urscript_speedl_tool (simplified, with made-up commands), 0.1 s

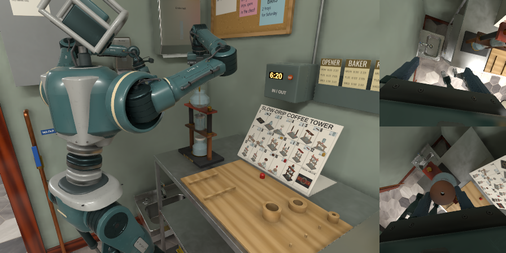R 44 145 1106, 0 97 23, 100 0 -2, 57. L -237 219 1282, 29 95 8, 50 -8 -86, 110. Base. Camera 566, -1 33 94, 100 2 0

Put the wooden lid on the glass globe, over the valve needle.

right: speedl(in_tool([-0.002, 0.002, 0.017, 0.00, 0.00, 0.00]), a=5)
right: rq_move(146)
left: speedl(in_tool([0.000, 0.000, 0.000, 0.00, 0.00, 0.00]), a=5)
left: rq_move(0)
set_base([0.000, 0.000, 0.00])
